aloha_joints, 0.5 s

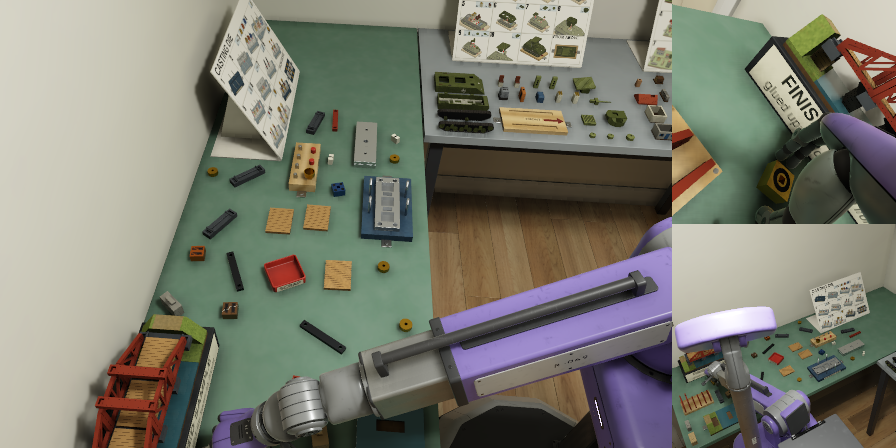R joints -14 72 88 -12 -35 6, 685 145 20, 3 -13 -99, 97 22 0, 51, tips 15 12 122, 23 78 123, 6 78 123, -8 31 78, -18 32 70. Torso joints 702. Base. Camera 520 446 975, 3 -66 -75, -100 -7 2
[-0.246, 1.248, 0.088, -0.216, -0.608, 0.111, 0.54, 0.015, 0.012, 0.122, 0.023, 0.078, 0.123, 0.006, 0.078, 0.123, -0.008, 0.031, 0.078, -0.018, 0.032, 0.070, 0.702, 0.000, 0.000, 0.000]

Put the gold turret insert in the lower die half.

[-0.246, 1.248, 0.088, -0.216, -0.608, 0.111, 0.40, 0.015, 0.020, 0.122, 0.023, 0.073, 0.123, 0.006, 0.073, 0.123, -0.008, 0.031, 0.078, -0.018, 0.032, 0.071, 0.702, 0.000, 0.000, 0.000]
